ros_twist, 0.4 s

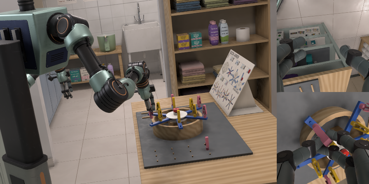R 393 -319 171, 39 10 -92, 77 52 38, 0, tips 0 -8 144, 12 12 147, -12 -4 141. L 417 278 175, 25 0 -97, 79 58 20, 54, tips 0 36 145, 12 -35 147, -12 -35 146. Base. Camera -915 -1379 789, 72 62 -30, 62 -78 -12

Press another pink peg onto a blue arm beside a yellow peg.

right_twist: {linear: {x: -0.005, y: -0.004, z: -0.043}, angular: {x: 0.02, y: 0.02, z: 0.09}}
right_gripper: {position: 0.000}
right_thumb: {thumb_x: 0.000, thumb_y: 0.000, thumb_z: 0.000}
right_index: {index_x: 0.000, index_y: 0.000, index_z: 0.000}
right_middle: {middle_x: 0.000, middle_y: 0.000, middle_z: 0.000}
left_twist: {linear: {x: 0.000, y: 0.000, z: 0.000}, angular: {x: 0.00, y: 0.00, z: 0.00}}
left_gripper: {position: 0.055}
left_thumb: {thumb_x: 0.000, thumb_y: 0.000, thumb_z: 0.000}
left_index: {index_x: 0.000, index_y: 0.000, index_z: 0.000}
left_middle: {middle_x: 0.000, middle_y: 0.000, middle_z: 0.000}
cmd_vel: {linear: {x: 0.000, y: 0.000}, angular: {z: 0.000}}
